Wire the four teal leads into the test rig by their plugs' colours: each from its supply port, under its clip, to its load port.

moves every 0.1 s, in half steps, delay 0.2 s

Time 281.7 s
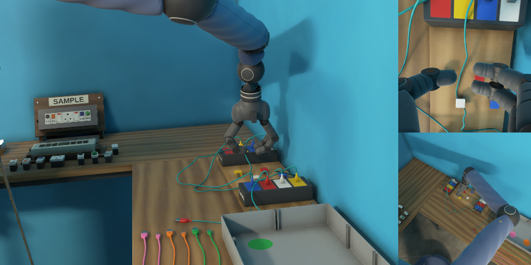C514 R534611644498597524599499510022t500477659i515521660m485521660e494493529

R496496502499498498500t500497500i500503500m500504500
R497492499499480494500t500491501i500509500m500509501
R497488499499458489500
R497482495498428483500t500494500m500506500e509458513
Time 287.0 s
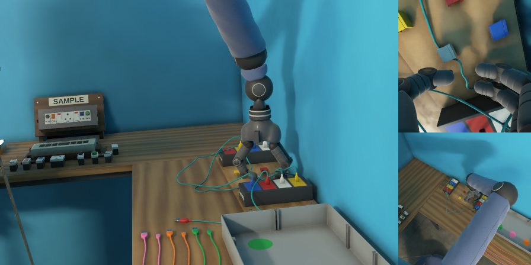C514 R539624614500600500594500465029t500474658i515524660m485526660e498460547

Rt500502500i500495500m500495500
Rt500503500m500495500
Rt500503500i500495500m500495500
Rt500504500i500495500m500495500
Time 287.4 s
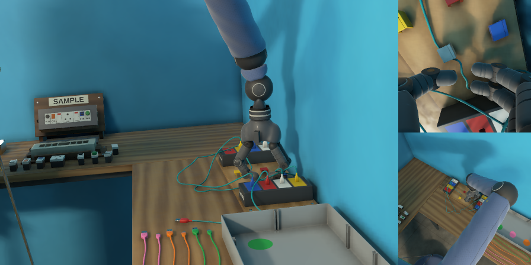C514 R539624614500600500594500465019t500477658i515518660m485520660e498460547

Rt500504500m500495500
Rt500504500i500495500m500495500
Rt500504500i500495500m500495500
Rt500504500i500495500m500495500
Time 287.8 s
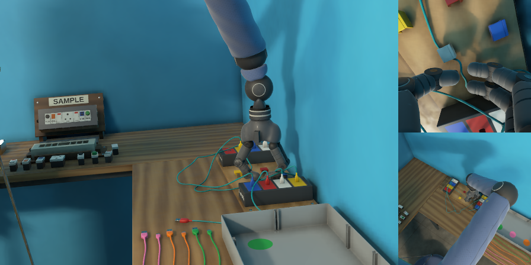C514 R539624614500600500594500465009t500482658i515513660m485514660e498460547

Rt500504500i500495500m500495500
Rt500505500i500495500m500495500
Rt500505500i500495500m500495500
Rt500505500m500496500
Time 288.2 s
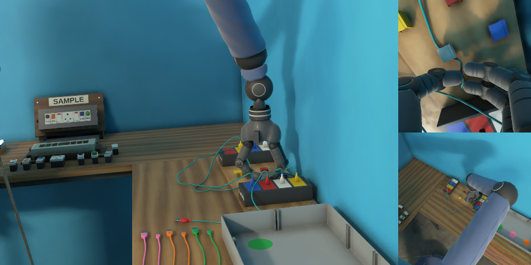C514 R539624614500600500594500465000t500486659i515507660m485508660e498460547

Rt500505500
Rt500505500
Rt500506499m500498499
Rt500502498i500497499m500497498
Rt500504496i500496498m500495497
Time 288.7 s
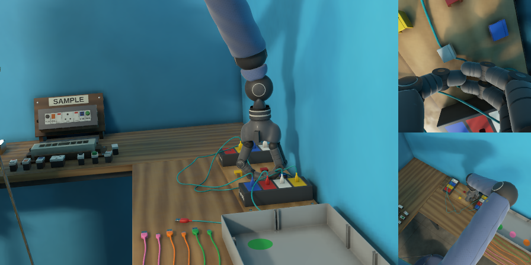C514 R539624614500600500594500465000t500491660i515504661m485505661e498460547

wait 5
R499498503
hold
hold
R498496501
hold
hold
hold
hold
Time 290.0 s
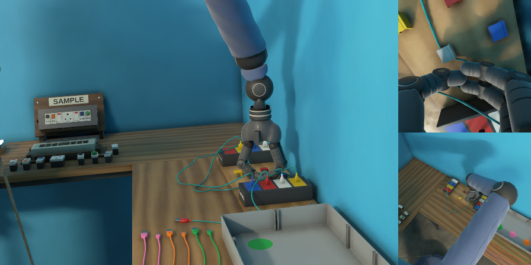C514 R539624615500600500594500465000t500491660i515503661m485505661e498460547

hold
R500494500500510500500
R500492500500524500500
R500490500499540498500
R498490501499552498500
R497492504502556499500e501538470
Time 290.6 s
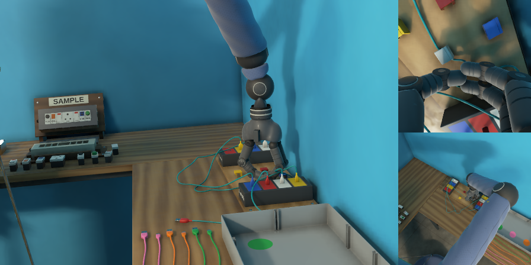C514 R539623614500600500589500454000t500491660i515503661m485505661e498460546

R498496501502558499500e502554465
R500498500500558500500
R498498501500558500500
R497496504500558500500
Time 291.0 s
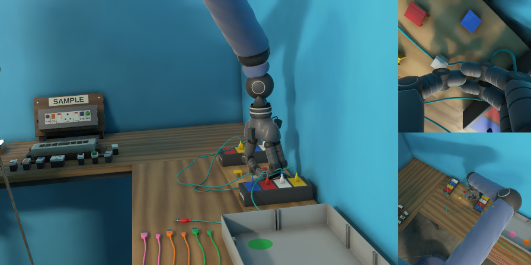C514 R539623615500600500562500422000t500491660i515503661m485505661e498467539

R495498503499558498500
R499496503499558498500
R498498501500558500500
R498498501500558500500
